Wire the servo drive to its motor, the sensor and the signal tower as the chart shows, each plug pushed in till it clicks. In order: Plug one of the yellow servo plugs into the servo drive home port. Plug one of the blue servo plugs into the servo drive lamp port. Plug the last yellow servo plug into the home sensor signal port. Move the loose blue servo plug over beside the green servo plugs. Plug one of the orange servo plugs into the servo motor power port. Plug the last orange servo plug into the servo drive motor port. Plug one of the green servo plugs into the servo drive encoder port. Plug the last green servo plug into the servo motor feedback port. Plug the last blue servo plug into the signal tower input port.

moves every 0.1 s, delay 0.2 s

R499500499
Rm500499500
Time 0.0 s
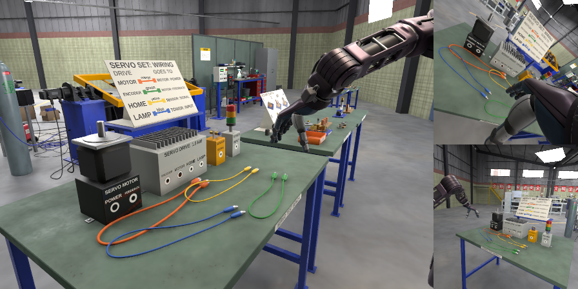C518 R541552403500600500443500582081t513490603i518589604m503589605r489590602l476588586e618490400

Ri498500500m500484499r500491501l500498501
Ri496500500m500463488r500464495l502480506
Ri496500500m501452468r502446473l505455497
Ri497500500m502463463r502455456l506448474
Rm502483472l504466460
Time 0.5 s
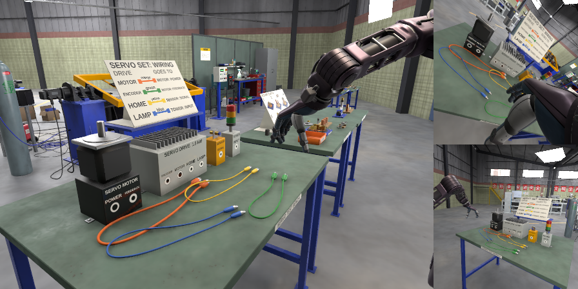C518 R541552403500600500443500582069t513490603i514589604m504553594r489555597l478567591e618490400

Rr501496480l502488467
Rm500499494l500499487
Rt500501500i500499500m500500496r500501495l500501495
R494505504499496500500t500505501i500495501
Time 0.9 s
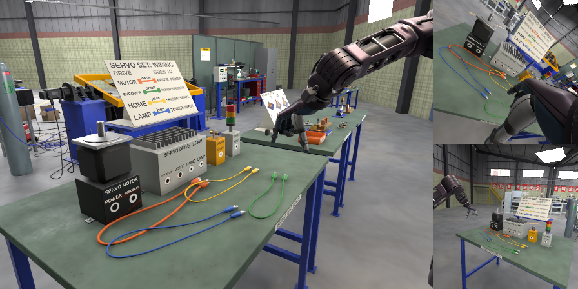C518 R541552403500600500443500582061t513489603i513589604m505536565r492533559l482532552e618490400

R486514512497489501500t500523504i500478504m500500497l501501497
R475525523495481502500t500508499i500492498m500500499l501500500
R466534531493476503500t500504496i500496495
R461539536492472502500t500501490i500497486m500500501
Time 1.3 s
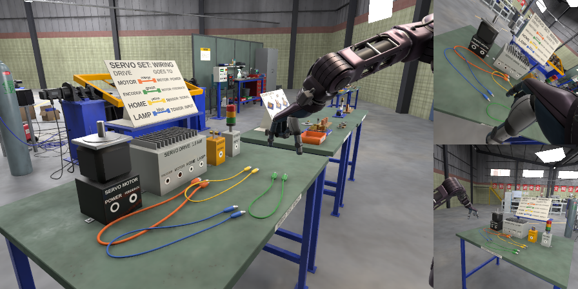C518 R536557408499600496433502574039t513504606i513574607m505536562r492534555l482533550e617496405

R459541537491471502500t500503490i500499492
R459539537492471501500t500510489i500491491
R460538536492472501500t500506497i500499499
R463535532493475500500t500508500i501491498m500500498r500500499l500500499
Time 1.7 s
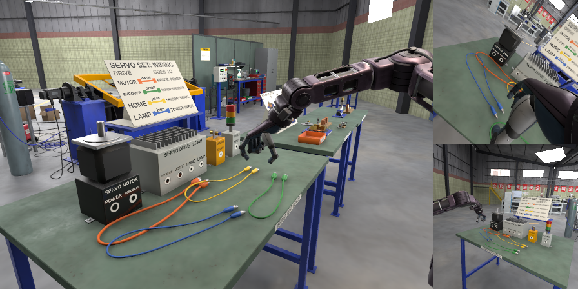C518 R522572422502599484411509544035t513507595i513571595m505536562r492534555l483533550e608515413

R468531527494478500500t500504498i500494498m500501500r500500501l499500500
R477522518496484500500t501506498i500499500m500501500r501500500l500500499
R488511508498491501500t501511496i502490495m500500499r500500498l500500499
R496503501t500501498i500496499m500500501r500501500l501500500
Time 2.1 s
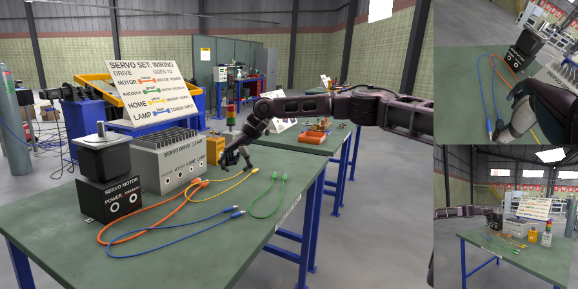C518 R510584433509597477402512515023t513514592i513564592m505537562r492534556l482533550e588534411

Rt500500499i500496499r500500501l500500501
R500499498500500500500t500499500m500500501r500500501
Rt500501499i500497499
Rt501510497i502489496m500500497r500500498l500500498
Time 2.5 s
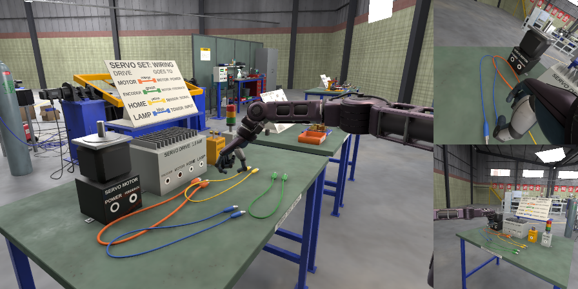C518 R509585434508597477401511512018t514518591i514559591m505537563r492534556l482533550e586536410

Rt500501500i500501500m500499500r499500500l501500500
Rt500499501m500500501
R501499498r500500501l500500501
R500499497
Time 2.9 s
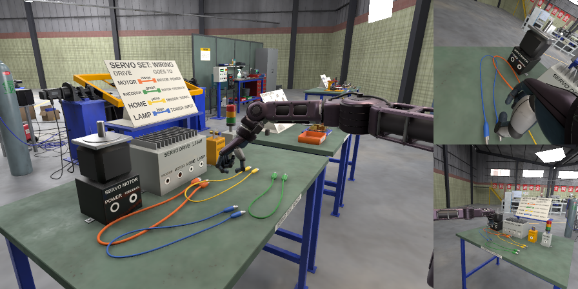C518 R509585434508597476401512512013t514521590i514557591m505536562r491534555l482533550e586536410

hold
hold
hold
R500498498
R500494498e499492500
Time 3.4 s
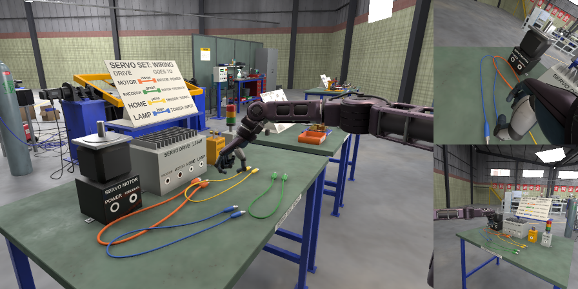C518 R509585433508597476401512512016t514519591i514560591m505537563r492534555l482533550e586536410

R500488499e500486499
R500482499e499483500
R500477498e500480500
R500474499e500477500
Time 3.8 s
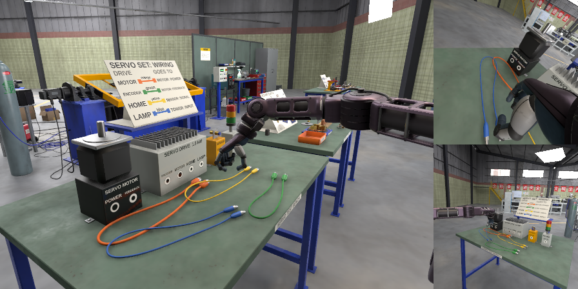C518 R509582433508597476401511512016t514519591i514560591m505537563r492534555l482533550e586533410

R500472499e499474500
R500474498e500475500
R500476498e500476500
R500477498e500477500
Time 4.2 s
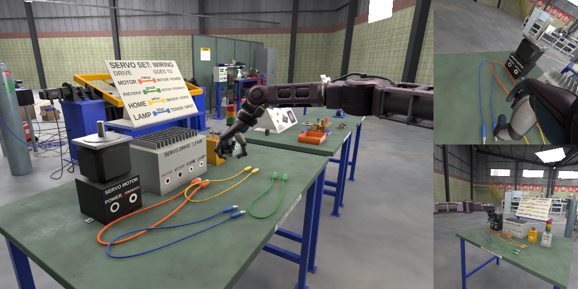C518 R509572433508597476401512512016t514519591i514560591m505537563r492534555l482533550e586524410

R500476499e499477500
R499477498e499478500
R499475498e499476500
R500475498e499475500
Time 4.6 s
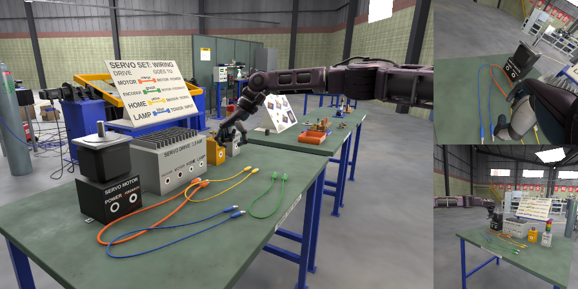C518 R509562433508597476401512512016t514519591i514560591m505537563r492534555l482533550e586513410

R500477499e500478500
R500477499e500479500
R500475499e500477500
R500475498e500475500
